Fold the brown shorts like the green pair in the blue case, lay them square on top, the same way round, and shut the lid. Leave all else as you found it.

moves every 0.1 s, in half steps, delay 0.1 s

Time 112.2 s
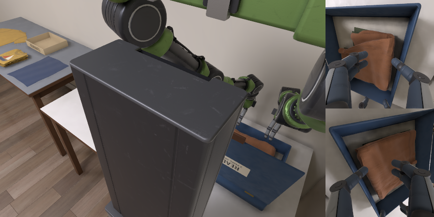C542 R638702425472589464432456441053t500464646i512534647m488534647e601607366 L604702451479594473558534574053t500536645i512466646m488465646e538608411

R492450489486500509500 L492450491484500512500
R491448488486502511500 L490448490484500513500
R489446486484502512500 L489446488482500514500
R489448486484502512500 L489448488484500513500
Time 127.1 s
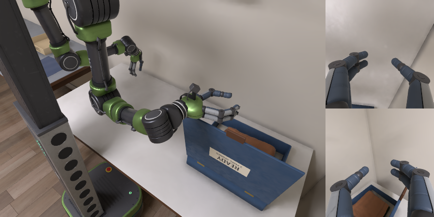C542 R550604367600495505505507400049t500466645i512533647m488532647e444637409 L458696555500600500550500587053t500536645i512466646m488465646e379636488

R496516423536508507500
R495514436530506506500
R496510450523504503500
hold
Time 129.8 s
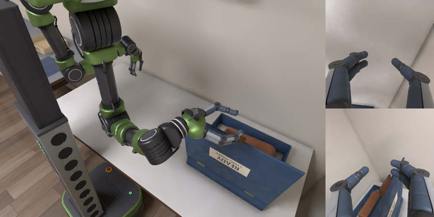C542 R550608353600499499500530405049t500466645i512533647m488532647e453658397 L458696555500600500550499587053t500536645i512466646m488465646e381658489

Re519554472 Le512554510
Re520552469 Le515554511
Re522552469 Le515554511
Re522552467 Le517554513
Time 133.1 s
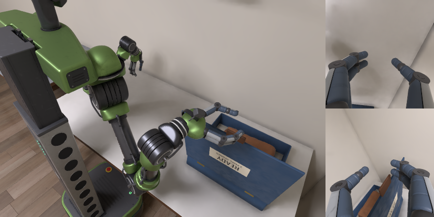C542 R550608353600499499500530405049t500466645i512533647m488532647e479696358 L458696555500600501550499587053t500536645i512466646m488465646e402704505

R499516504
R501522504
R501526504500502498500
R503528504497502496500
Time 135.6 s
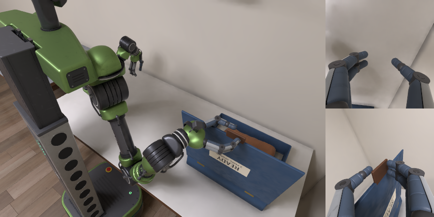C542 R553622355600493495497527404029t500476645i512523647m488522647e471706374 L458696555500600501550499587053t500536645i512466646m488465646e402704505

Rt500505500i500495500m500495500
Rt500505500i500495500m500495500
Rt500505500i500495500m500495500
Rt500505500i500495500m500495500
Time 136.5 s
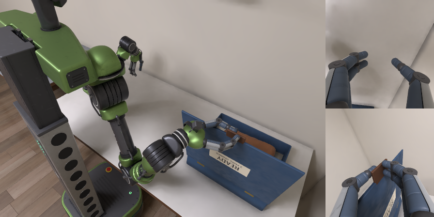C542 R553622355600493495497527404009t500487645i512513647m488513646e471706374 L458696555500600501550499587053t500536645i512466646m488465646e402704505

hold
Rt500504499i500495499m500495499
Rt500504499i500495499
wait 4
R504494509496498503500
R512490520493496506500
R521488530489496506500
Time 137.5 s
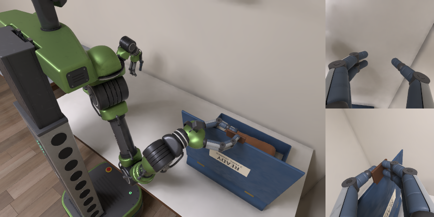C542 R553622355600494495497527404008t500487645i512513647m488513647e472705373 L458696555500600501550499587053t500536645i512466646m488465646e402704505

R526486537488498509500
R529486541488498509500
R532486546486498509500
R535488550486498509500 L498500498
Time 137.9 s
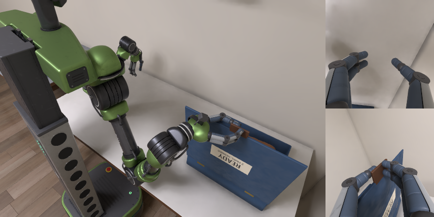C542 R557620361600499496496520402009t500487645i512513647m488513647e478703372 L458696555500600501550499587053t500536645i512466646m488465646e402704505

R535488552484500512500
R538490555484500512500
R540492557484498513500
R543494560482498514500
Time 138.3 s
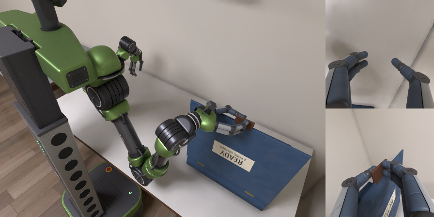C542 R564619369600504496495512401009t500487645i512513647m488513647e487699372 L458696555500600501550499587053t500536645i512466646m488465646e402704505

R546496562482498514500
R546498566481498514500
R548500566481498514500
R549504567481498514500
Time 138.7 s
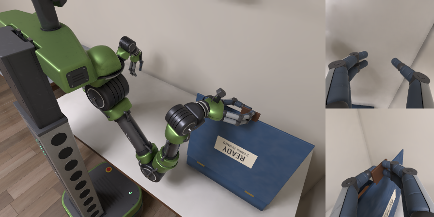C542 R571619379599512495495502400009t500487645i512513647m488513647e497695376 L458696555500600501550499587053t500536645i512466646m488465646e402704505

R549508567481500514500
R548510566481500516500
R548514566481500516500
R548516566481498516500
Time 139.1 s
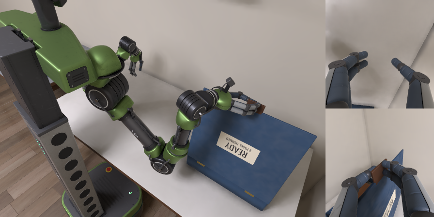C542 R579620389598519493495491401009t500487645i512513647m488513647e506691383 L458696555500600501550499587053t500536645i512466646m488465646e402704505

R546518566481498514500
R546522564481498514500
R543524560481498514500
R543526558482498514500
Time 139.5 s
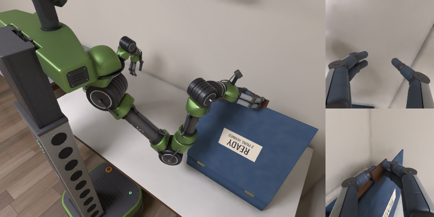C542 R588624401596527491497479402009t500487646i512513647m488513647e512688392 L458696555500600501550499587053t500536645i512466646m488465646e402704505

R540528557482498514500
R540528553482500514500
R537530550482500514500
R535530548484500513500
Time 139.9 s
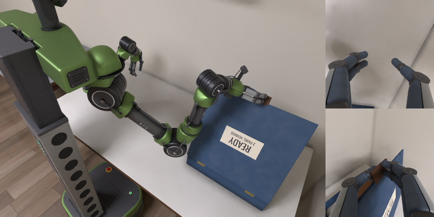C542 R594627409594532488498470405009t500487646i512513647m488513647e515685400 L458696555500600500550499587053t500536645i512466646m488465646e402704505

R532530544486498511500
R529528539486498511500
R526528535488498511500
R523526530489500508500
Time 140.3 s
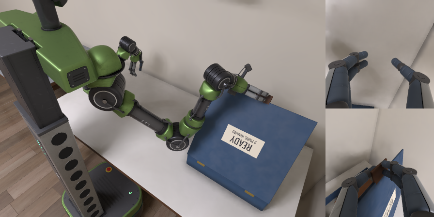C542 R600632416592537485500463407009t500487646i512513647m488512647e516684407 L458696555500600500550500587053t500536645i512466646m488465646e402704505

R520524527491500508500
R512516516493498506500
hold
R500504500
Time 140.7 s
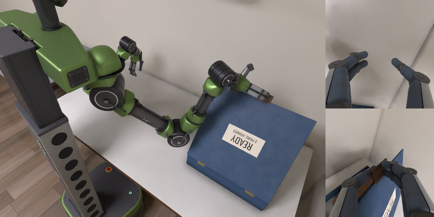C542 R603636420590540483502458409009t500487646i512513647m488512647e517684410 L458696555500600500550500587053t500536645i512466646m488465646e402704505

hold
R497500496
hold
R497500496
R502506502498500502500
R508514507496500503500
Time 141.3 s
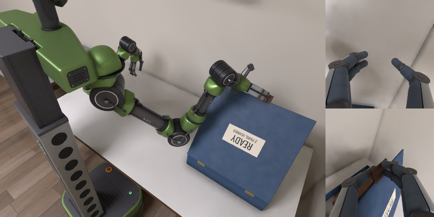C542 R603636421590540483503457410009t500487646i512513647m488512647e517683410 L458696555500600500550500587053t500536645i512466646m488465646e402704505

R513522514493500506500
R519528521491500506500
R521532524489500508500
R524536528488500511500
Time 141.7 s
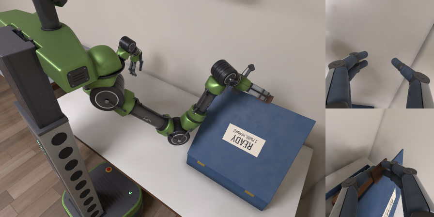C542 R606639424589542481503454411008t500486646i512512647m488512647e517683413 L458696555500600500550500587053t500536645i512466646m488465646e402704505

R525538530488500511500
R527542531486500511500
R527546533486500511500m500498500
R527550533484500513500
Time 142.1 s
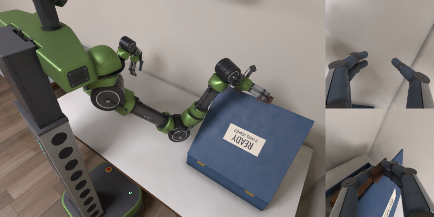C542 R610646430586546477506447415008t500486646i512512647m488512647e517682417 L458696555500600500550500587053t500536645i512466646m488465646e402704505

R528552535484498513500
R530556535482498514500
R530558535482498514500
R527562533482500514500
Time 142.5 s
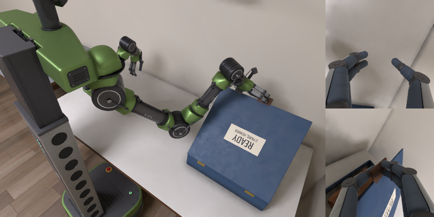C542 R615653435583549474510441420009t500486646i512512647m488512647e517681422 L458696555500600500550500587053t500536645i512466646m488465646e402704505

R527564531482500514500
R527566531482500514500
R525568530483498516500
R524568528483498516500
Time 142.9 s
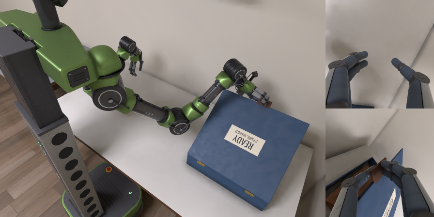C542 R619663441579553468514434426008t500486646i512512647m488512647e517680426 L458696555500600500550500587053t500536645i512466646m488465646e402704505

R522570526483498516500
R521570524482500514500
R519570521482500514500
R518570519482500514500
